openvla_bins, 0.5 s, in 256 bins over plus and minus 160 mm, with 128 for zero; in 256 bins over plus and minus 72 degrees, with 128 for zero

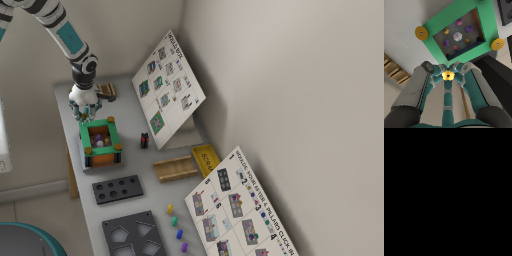R -386 -46 1611, -15 68 72, -91 19 -37, 22, tips 0 -17 147, 16 -5 147, 12 16 147, -12 16 147, -18 -6 146. Base. Camera 1335, 15 -68 -72

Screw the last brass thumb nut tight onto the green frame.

118 134 141 129 123 122 11 128 128 128 128 128 128 128 128 128 128 128 128 128 128 128 128 128 128
